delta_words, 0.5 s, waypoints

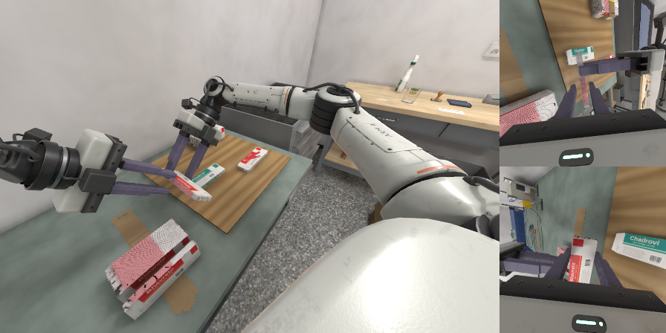R -201 319 346, -44 71 -55, 45 71 55, 57. L -201 284 284, 45 71 54, 45 -70 55, 32. Base. Camera 1313, 0 64 77, 100 0 0

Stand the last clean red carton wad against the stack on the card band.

R up 1 near 1 tipaway 0 close 3 L right 26 down 40 away 32 tipaway 0 B500500500
